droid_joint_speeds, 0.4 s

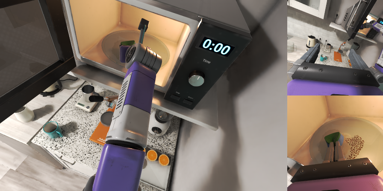R joints -37 14 -71 65 20 40 153, 548 -475 652, 85 -26 -45, -28 -96 1, 7. L joints 36 -26 -11 121 66 89 79, 293 263 586, 67 -74 -8, -72 -67 16, 94. Torso joints 400. Camera 127 -261 959, 50 -41 -76, -44 -88 18

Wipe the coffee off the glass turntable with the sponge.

[0.74, 0.29, 0.52, -0.51, 0.62, 0.37, -0.45, 0.95, 0.00, 0.00, 0.00, 0.00, 0.00, 0.00, 0.00, 0.00, 0.000]
